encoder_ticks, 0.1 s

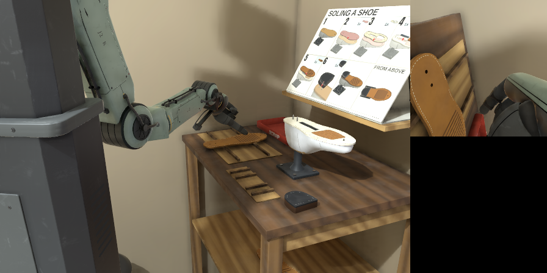R joints 21 11 85 5 -37 -66, 696 -251 857, 36 -66 -66, 90 44 4, 62, tips 19 0 149, 19 111 150, 8 52 90, -14 48 80. Torso joints 693. Camera -494 -342 1236, 93 16 -33, 16 -99 -3
2289,2177,3019,2107,1626,1300,62,19,0,149,19,111,150,8,52,90,-14,48,80,693

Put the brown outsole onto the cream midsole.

2275,2193,2965,2098,1658,1273,62,19,1,149,19,112,150,8,52,90,-14,48,79,693
